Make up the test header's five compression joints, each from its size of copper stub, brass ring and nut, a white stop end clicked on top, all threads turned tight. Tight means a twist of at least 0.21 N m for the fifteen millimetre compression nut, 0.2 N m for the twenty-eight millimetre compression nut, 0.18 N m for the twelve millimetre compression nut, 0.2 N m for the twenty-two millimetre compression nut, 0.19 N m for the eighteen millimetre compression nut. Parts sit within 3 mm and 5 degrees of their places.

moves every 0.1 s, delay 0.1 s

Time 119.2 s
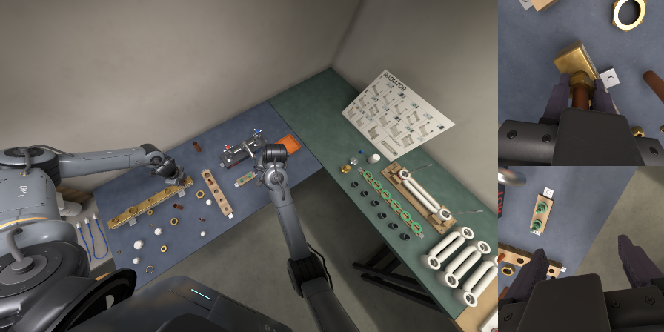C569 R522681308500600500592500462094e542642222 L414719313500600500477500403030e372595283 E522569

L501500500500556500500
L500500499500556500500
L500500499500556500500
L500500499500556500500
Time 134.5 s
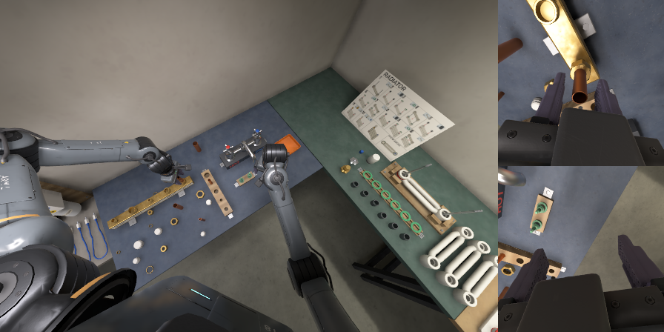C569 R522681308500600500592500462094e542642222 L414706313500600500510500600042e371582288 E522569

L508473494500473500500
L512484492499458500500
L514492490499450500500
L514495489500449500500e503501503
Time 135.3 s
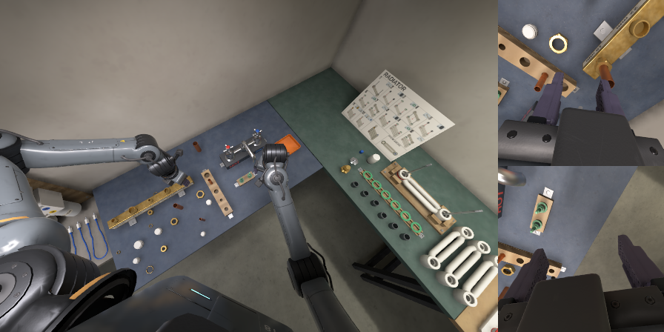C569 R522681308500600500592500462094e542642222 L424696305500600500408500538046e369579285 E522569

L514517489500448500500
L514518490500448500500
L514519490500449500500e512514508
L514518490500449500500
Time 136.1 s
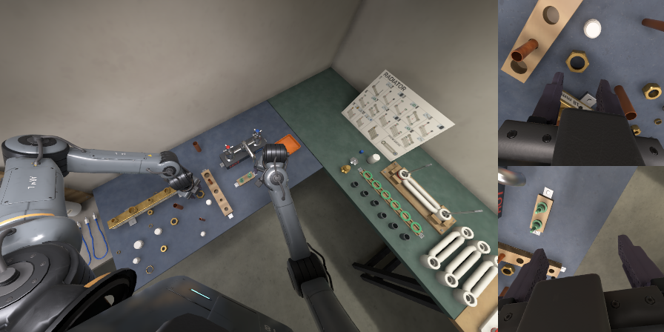C569 R522681308500600500592500462094e542642222 L436711296500600500462500408046e378593290 E522569

L514519489500448500500e512518501
L514518490500448500500e511520498
L514518489500449500500e510521496
L514518490500449500500e510521495
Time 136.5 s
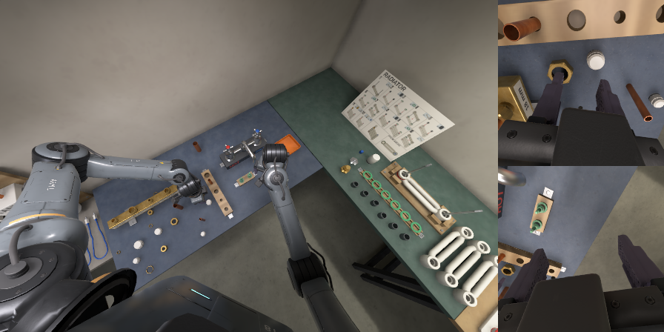C569 R522681308500600500592500462094e542642222 L442720291500600499539499408046e383601290 E522569

L512515491500457500500e508518495
L508511494500469500500e505512496
L504506497501482500500
L501502499500493500500
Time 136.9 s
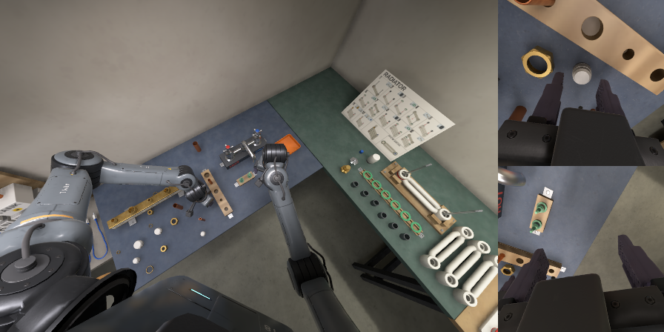C569 R522681308500600500592500462094e542642222 L447725288500600500583500444046e386609288 E522569

hold
hold
L500500500
L500505499
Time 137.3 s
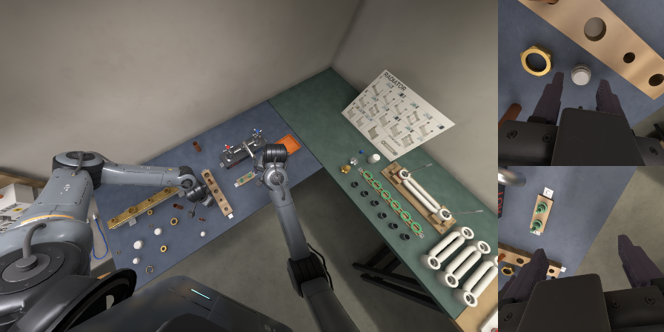C569 R522681308500600500592500462094e542642222 L447726288500600500584500446046e387609288 E522569

L500511499
L500517499
L500520500501500500500
L500516500
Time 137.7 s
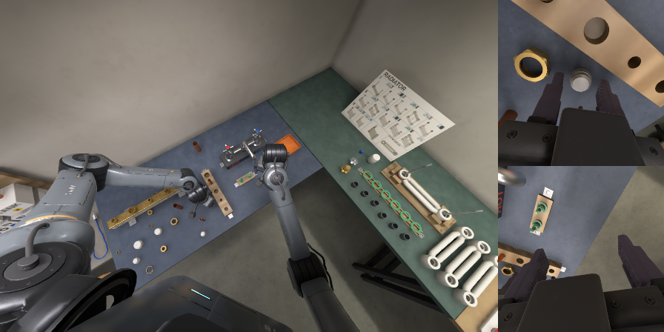C569 R522681308500600500592500462094e542642222 L447731287500600500584500446046e388612287 E522569

L500510500
L500505500
hold
L500500500
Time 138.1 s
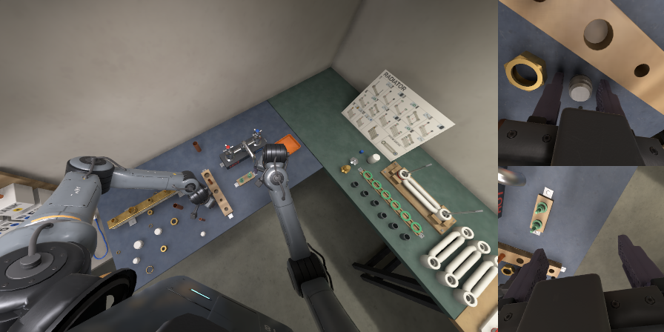C569 R522681308500600500592500462094e542642222 L447735287500600500584500446046e390614286 E522569

L500500500500500500460
L500500500500500500460
L500500500500500500460
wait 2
L500500500500500500465
hold
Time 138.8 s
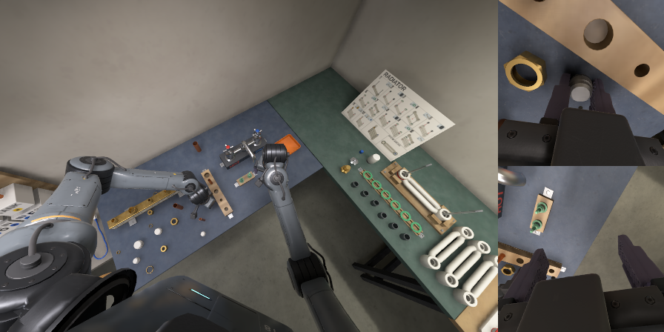C569 R522681308500600500592500462094e542642222 L447735287500600500584500446029e390614286 E522569

hold
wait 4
L500492500
L498482502500499500500
L490472508500493500500
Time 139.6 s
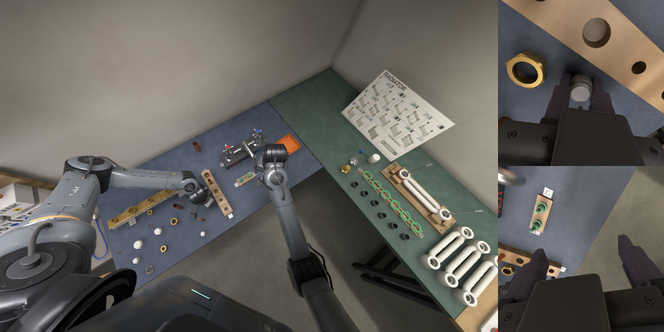C569 R522681308500600500592500462094e542642222 L447733287500600500584500446028e389614287 E522569

L482464514500487500500
L475457519500482500500e474468499
L473454522499479500500
L472454523499478500500
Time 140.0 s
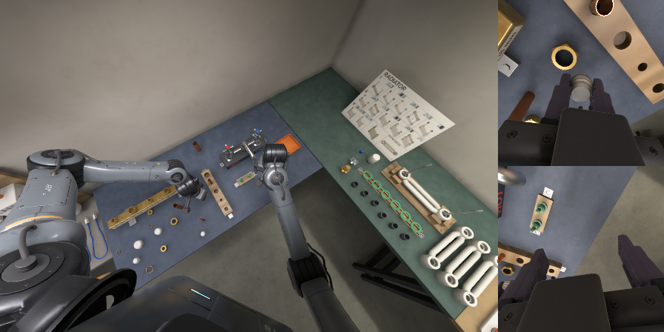C569 R522681308500600500592500462094e542642222 L439716294500600501594500466028e380603286 E522569

L470456523500478500500
L467464526500475500500
L464473528499473500500
L467487526499475500500
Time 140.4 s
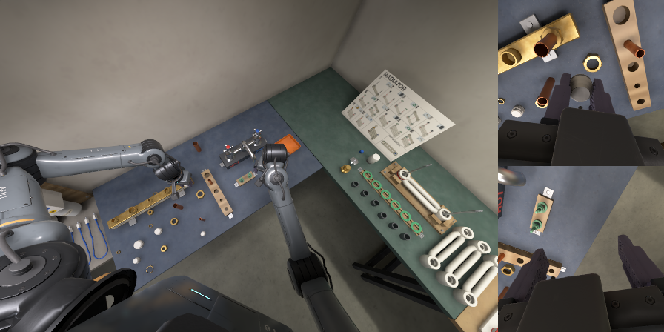C569 R522681308500600500592500462094e542642222 L425699305500600500600500502028e368589282 E522569

L472498522500479501500
L481502515500485501500
L488503510501491500500
L494502505501496500500
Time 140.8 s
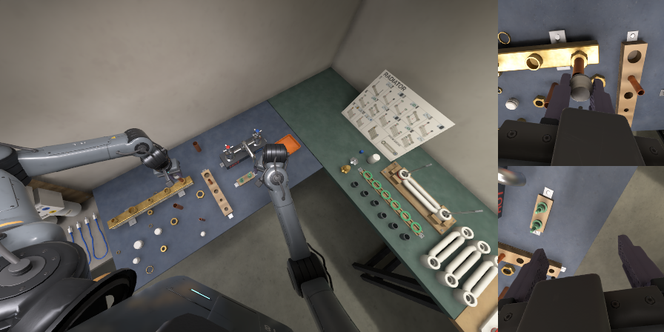C569 R522681308500600500592500462094e542642222 L414697314500600500596500529028e365584279 E522569

hold
hold
hold
L501502498
L502504497
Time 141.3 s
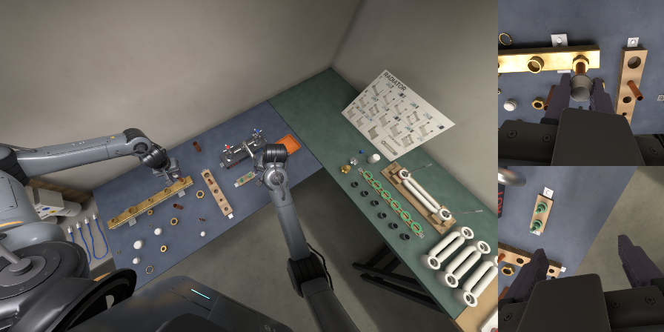C569 R522681308500600500592500462094e542642222 L413697314500600500595500531028e365584279 E522569

L502505496
L501504497
L501504498
L500504499
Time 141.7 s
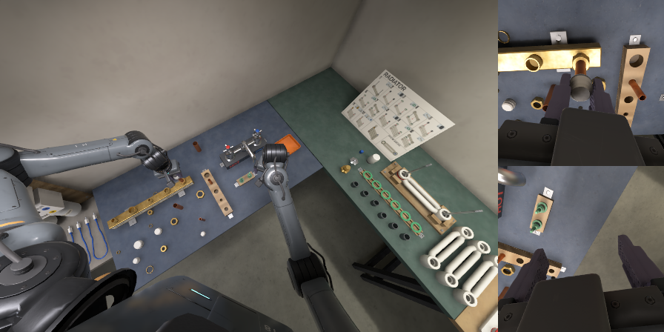C569 R522681308500600500592500462094e542642222 L414699313500600500595500531028e365585279 E522569

L500504500
L500504500
L500504499
L500505499
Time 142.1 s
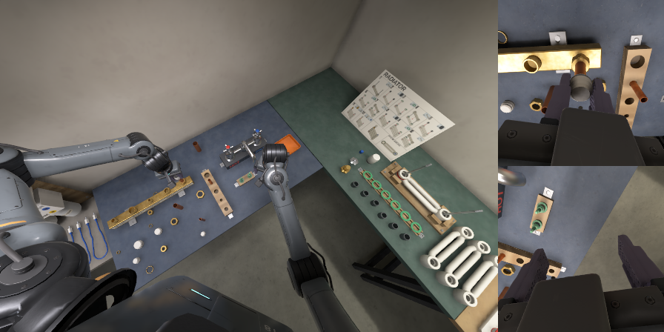C569 R522681308500600500592500462094e542642222 L414701313500600500595500531028e365586279 E522569

L500506500
L500506501
L500505500
L500504500
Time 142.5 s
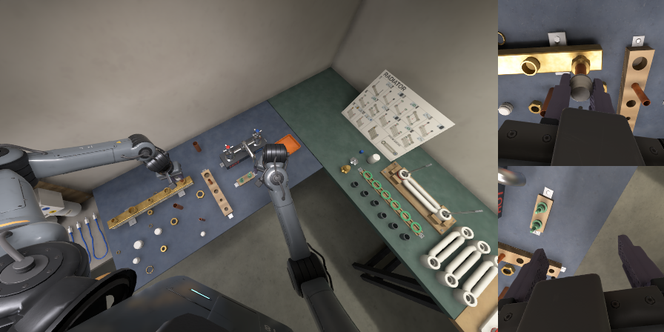C569 R522681308500600500592500462094e542642222 L414704313500600500595500531028e366587280 E522569

L500504500
L500504500
L500503500
L500500500
hold
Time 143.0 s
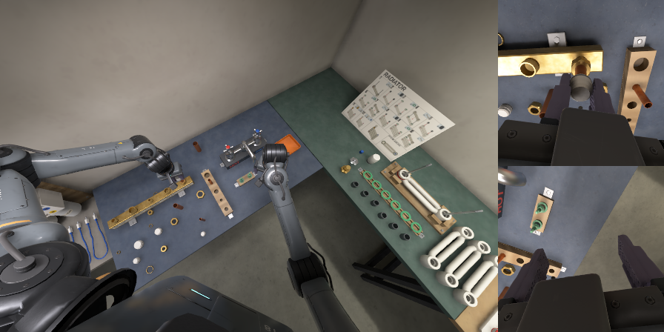C569 R522681308500600500592500462094e542642222 L414705313500600500595500531028e367588280 E522569

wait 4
L500502500
L500504500
L500505499
L500507499
hold
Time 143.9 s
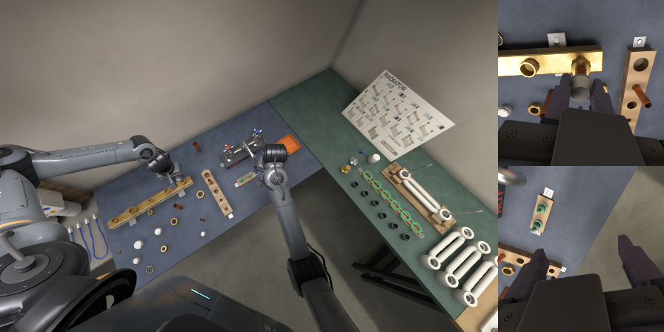C569 R522681308500600500592500462094e542642222 L414705313500600500595500531028e367588280 E522569

hold
L501503499
L501500499
hold
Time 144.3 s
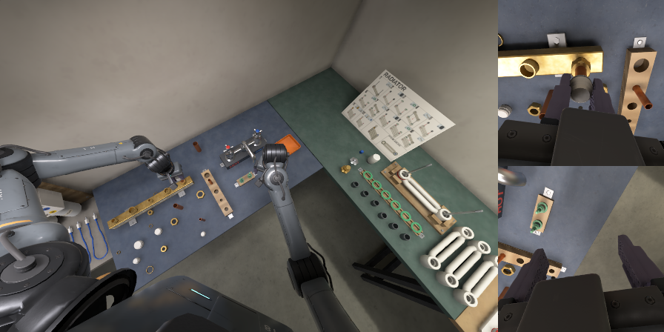C569 R522681308500600500592500462094e542642222 L414705313500600501595500531028e367588280 E522569

hold
hold
L500500500499500500510
hold
hold
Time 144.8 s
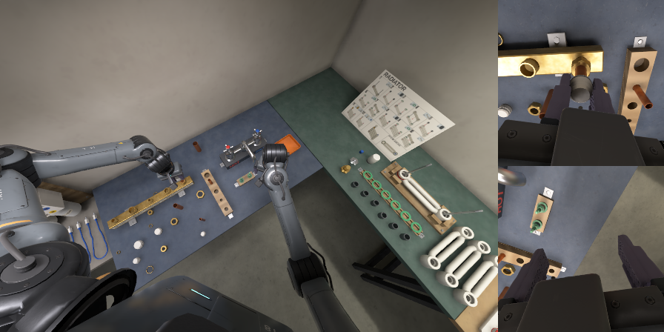C569 R522681308500600500592500462094e542642222 L414705313500600500595500531028e367588280 E522569

hold
hold
hold
L500496500
L500488500
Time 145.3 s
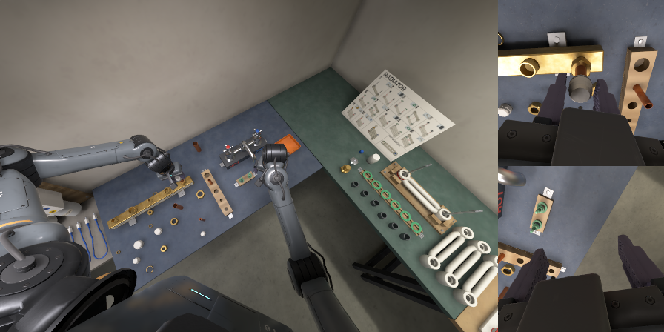C569 R522681308500600500592500462094e542642222 L414705313500600500595500531038e367589280 E522569

L500484501
L499485501
L500490500
hold
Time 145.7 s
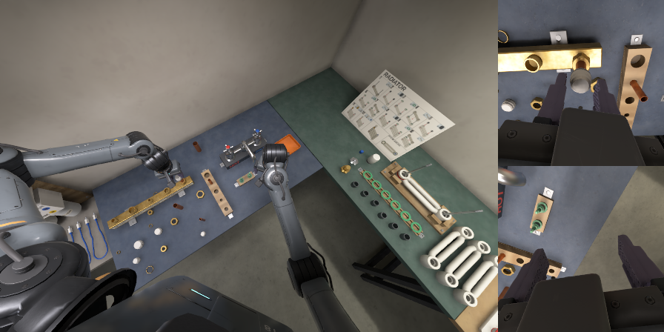C569 R522681308500600500592500462094e542642222 L414700313500600500595500531038e365586279 E522569

hold
L500501500500500500462
hold
hold
hold
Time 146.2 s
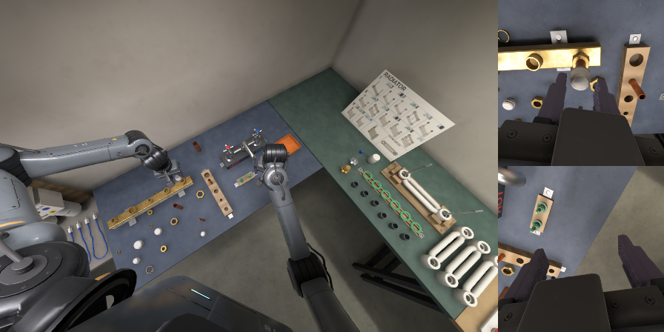C569 R522681308500600500592500462094e542642222 L414699313500600500595500531038e365585279 E522569

hold
hold
hold
hold
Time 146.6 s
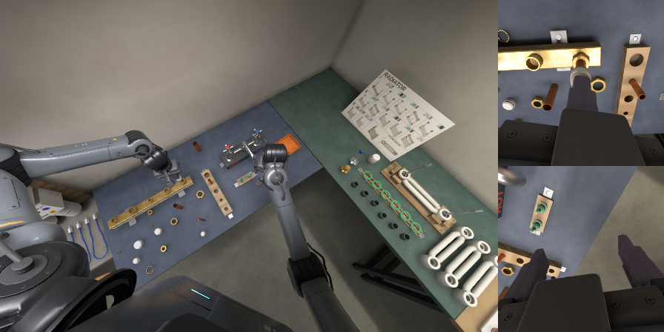C569 R522681308500600500592500462094e542642222 L414699313500600500595500531000e365585279 E522569

hold
L500503500
L500506499
L500508499
L500511498
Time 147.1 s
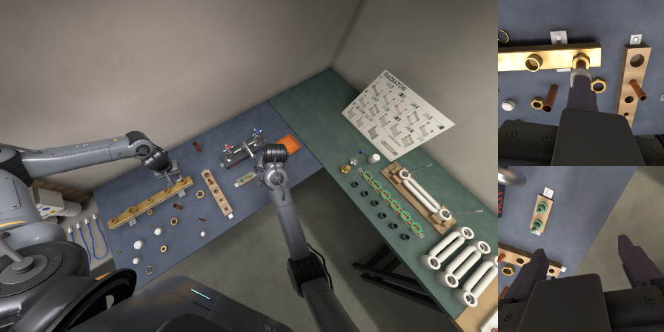C569 R522681308500600500592500462094e542642222 L414700313500600500595500531000e365586279 E522569

L500514497
L501516497
hold
L501517497
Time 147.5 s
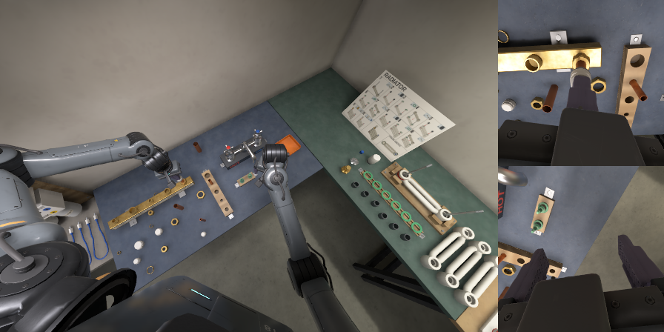C569 R520682307500600500593500462094e541643220 L413701311500600500595500532000e364587277 E522569

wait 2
L501508497
L501500496500500500538
L500491493
L499484488
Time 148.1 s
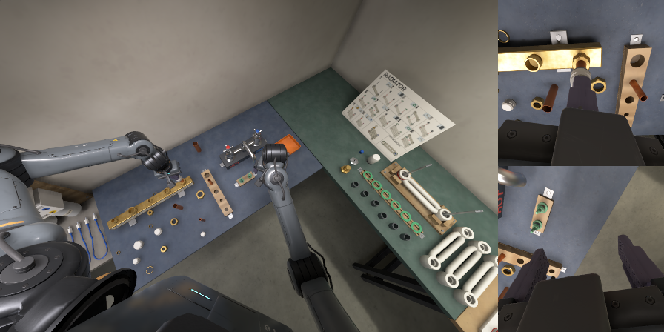C569 R522681308500600500592500462094e542643222 L414700312500600500595500531000e365586279 E522569

L496489475
L495501460
L494517452500501500500
L494528454
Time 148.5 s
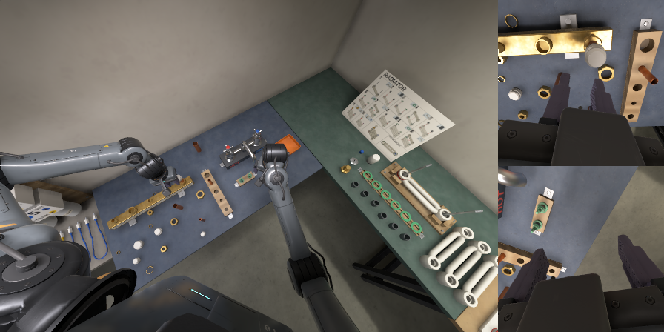C569 R522681308500600500592500462094e542642222 L413696301500600500595500531037e361581274 E522569

L495529461500501499500
L496526470
L497519480
L499511488
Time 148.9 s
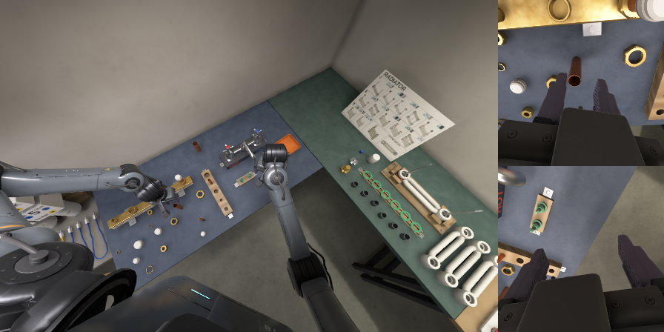C569 R522681308500600500592500462094e542642222 L410708284500600500595500530038e359583271 E522569

L500505495
hold
L500500500
hold
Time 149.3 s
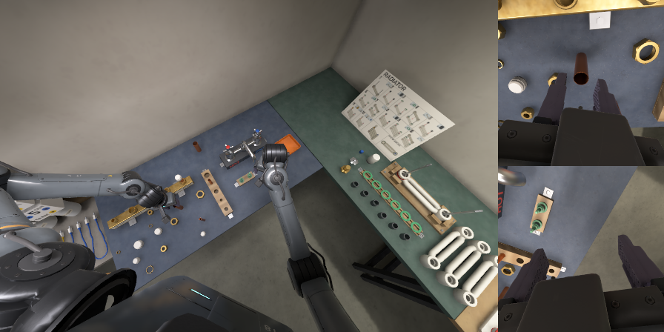C569 R522681308500600500592500462094e542642222 L410711281500600500595500530038e360584271 E522569

L500501500
L500506501
L501513501
L501519500
L500522499
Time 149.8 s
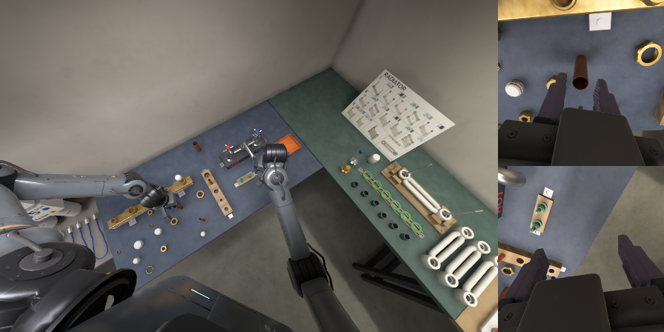C569 R522681308500600500592500462094e542642222 L410715281500600500595500530038e360586271 E522569

L500518500e507512505
L500512500e506508505
hold
L500502500
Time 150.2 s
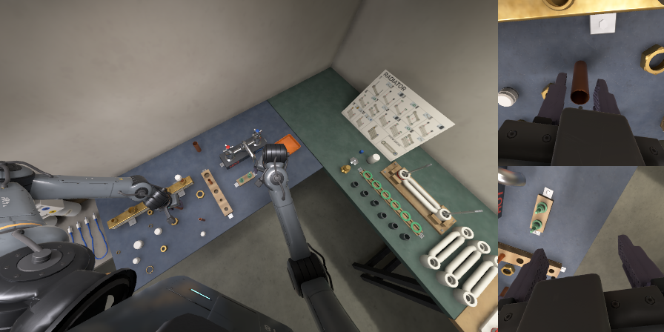C569 R522681308500600500592500462094e542642222 L410722281500600500595500530038e363592273 E522569

hold
L500500500500500501462
hold
hold
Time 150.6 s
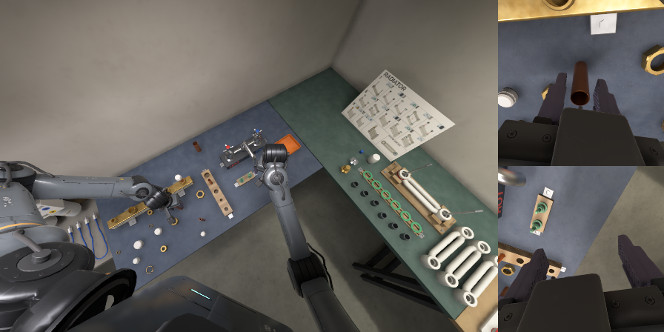C569 R522681308500600500592500462094e542642222 L410722281500600500595500530038e363592273 E522569

hold
hold
hold
hold
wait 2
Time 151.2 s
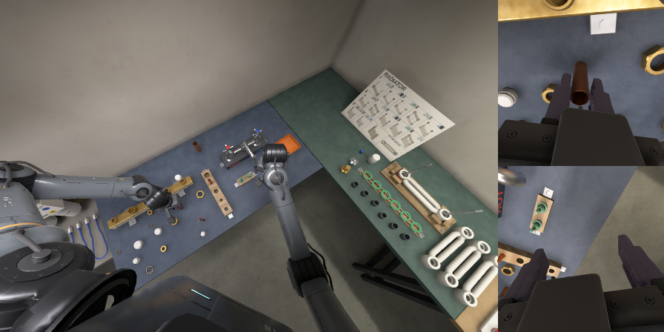C569 R522681308500600500592500462094e542642222 L410722281500600500595500530022e363592273 E522569

hold
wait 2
L499492500
L498483502
L493471509500498499500
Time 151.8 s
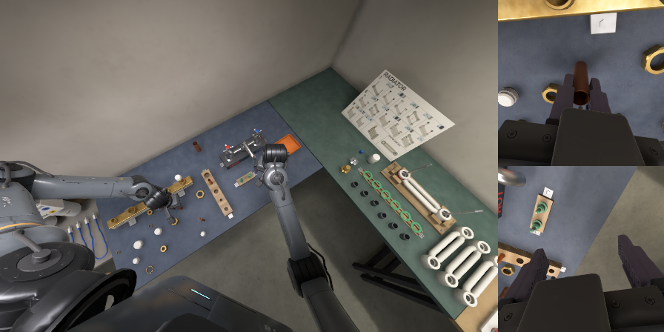C569 R522681308500600500592500462094e542642222 L410721281500600500595501530021e363591273 E522569

L487462516500496500500
L480460525500494500500
L476465530500492500500
L475480531500492500500
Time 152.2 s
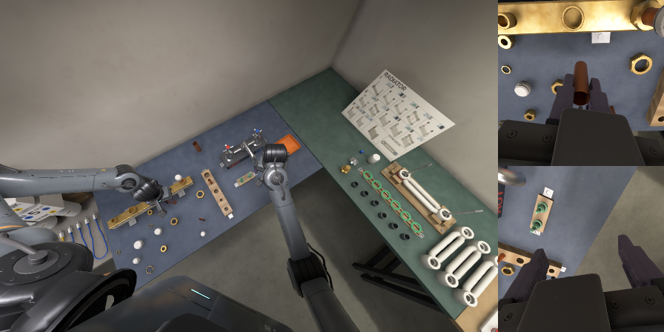C569 R522681308500600500592500462094e542642222 L405706288500600500594500535021e358579270 E522569

L479494527500493500500
L486502519500495500500
L491503512500497500500
L496502505
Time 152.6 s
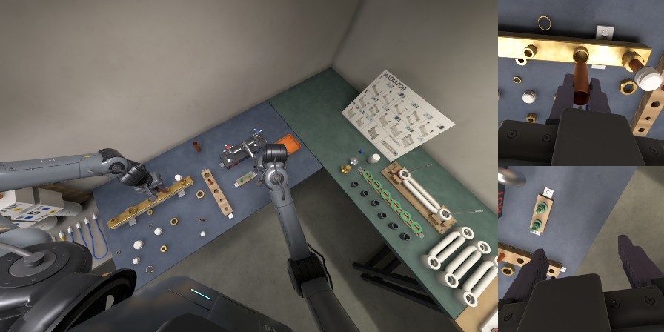C569 R522681308500600500592500462094e542642222 L395701299500600500589500545021e357575268 E522569

L499501501
hold
hold
hold
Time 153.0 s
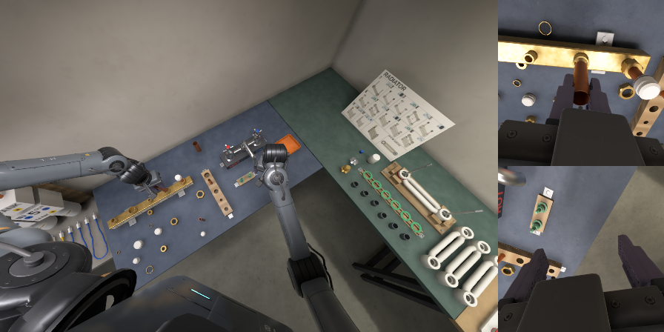C569 R522681308500600500592500462094e542642222 L394701300500600500589500546021e357575269 E522569

L500502500
L500505501
L500505501
L500504500
L500504500
